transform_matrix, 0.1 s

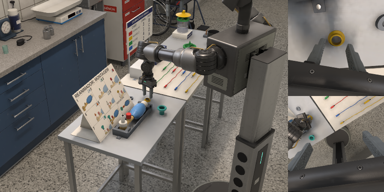R 586 -102 530, 0 0 -100, 0 -100 0, 110. L 584 128 41, 0 0 -100, 100 2 0, 46. Camera -876 1585 1265, 61 -60 -51, -70 -72 0
right matrix: 1.000 0.000 0.000 0.586 0.000 -1.000 0.000 -0.102 0.000 0.000 -1.000 0.530; gripper: 0.110
left matrix: -0.019 1.000 0.001 0.584 1.000 0.019 0.000 0.128 0.000 0.001 -1.000 0.041; gripper: 0.046

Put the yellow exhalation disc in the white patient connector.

right matrix: 1.000 -0.002 0.000 0.587 -0.002 -1.000 0.000 -0.103 0.000 0.000 -1.000 0.530
left matrix: -0.018 1.000 0.003 0.585 1.000 0.018 -0.002 0.129 -0.002 0.003 -1.000 0.033
